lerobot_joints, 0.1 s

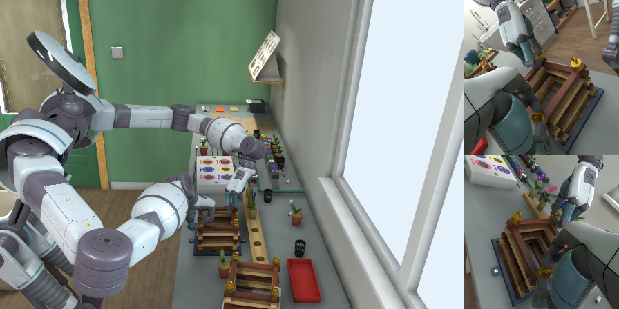R joints 107 55 -95 132 52 -56 46, 569 -71 117, -1 0 -100, 76 65 0, 7, tips 24 39 133, 26 77 135, 9 55 79. L joints 102 37 -81 89 114 -76 -72, 698 61 117, 0 -1 -100, 47 88 0, 7, tips 24 -39 133, 26 -77 135, 9 -56 79. Torso joints 442. Base. Camera 602 -1278 976, 5 91 -42, 100 -4 3
{"right_j1.pos": 107.1, "right_j2.pos": 55.3, "right_j3.pos": -94.5, "right_j4.pos": 132.1, "right_j5.pos": 52.0, "right_j6.pos": -56.2, "right_j7.pos": 45.9, "right_grip.pos": 6, "right_thumb_x.pos": 23.6, "right_thumb_y.pos": 38.7, "right_thumb_z.pos": 132.8, "right_index_x.pos": 26.5, "right_index_y.pos": 77.0, "right_index_z.pos": 135.0, "right_middle_x.pos": 8.9, "right_middle_y.pos": 55.4, "right_middle_z.pos": 78.6, "left_j1.pos": 102.5, "left_j2.pos": 37.2, "left_j3.pos": -81.2, "left_j4.pos": 88.6, "left_j5.pos": 113.6, "left_j6.pos": -76.1, "left_j7.pos": -72.4, "left_grip.pos": 6, "left_thumb_x.pos": 24.4, "left_thumb_y.pos": -38.9, "left_thumb_z.pos": 132.7, "left_index_x.pos": 26.4, "left_index_y.pos": -77.2, "left_index_z.pos": 135.1, "left_middle_x.pos": 8.9, "left_middle_y.pos": -55.6, "left_middle_z.pos": 78.9, "t1.pos": 441.7, "forward.pos": 0.0, "left.pos": 0.0, "turn_left.pos": 0.0}

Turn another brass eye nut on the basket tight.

{"right_j1.pos": 103.7, "right_j2.pos": 51.5, "right_j3.pos": -91.9, "right_j4.pos": 135.3, "right_j5.pos": 40.9, "right_j6.pos": -73.4, "right_j7.pos": 71.1, "right_grip.pos": 0, "right_thumb_x.pos": 25.0, "right_thumb_y.pos": 49.9, "right_thumb_z.pos": 128.8, "right_index_x.pos": 28.4, "right_index_y.pos": 66.9, "right_index_z.pos": 129.9, "right_middle_x.pos": 8.9, "right_middle_y.pos": 54.8, "right_middle_z.pos": 79.1, "left_j1.pos": 103.6, "left_j2.pos": 31.2, "left_j3.pos": -82.1, "left_j4.pos": 81.8, "left_j5.pos": 115.5, "left_j6.pos": -90.6, "left_j7.pos": -91.5, "left_grip.pos": 0, "left_thumb_x.pos": 25.4, "left_thumb_y.pos": -49.9, "left_thumb_z.pos": 128.1, "left_index_x.pos": 28.5, "left_index_y.pos": -65.1, "left_index_z.pos": 129.2, "left_middle_x.pos": 8.9, "left_middle_y.pos": -55.6, "left_middle_z.pos": 78.7, "t1.pos": 442.7, "forward.pos": -0.1, "left.pos": 0.1, "turn_left.pos": 0.0}
